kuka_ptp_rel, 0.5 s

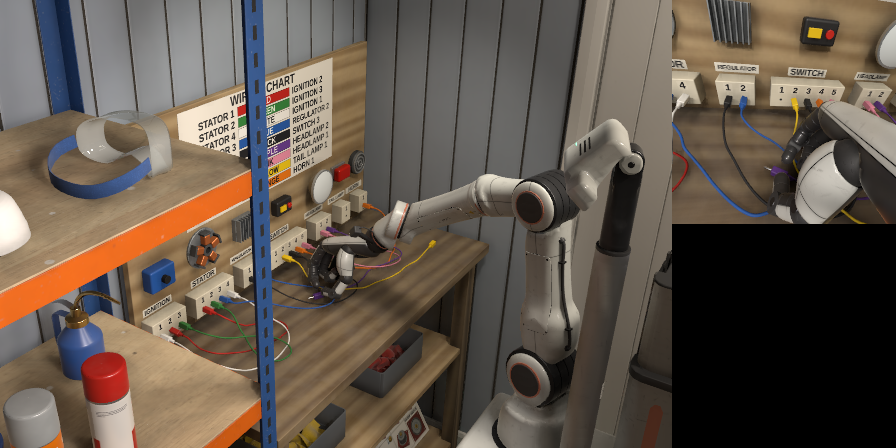R joints 17 2 121 47 26 -36, 641 -46 13, 20 42 -88, 92 -38 3, 5, tips 25 47 155, 26 86 157, 9 62 105, -14 57 94, -30 56 85. Torso joints 277. Base. Camera -291 1284 1011, 50 -74 -45, -83 -56 1

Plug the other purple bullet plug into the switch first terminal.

PTP_REL {A1 -0.27, A2 0.79, A3 1.05, A4 4.30, A5 -1.70, A6 -3.56}
GRIP(5.5)
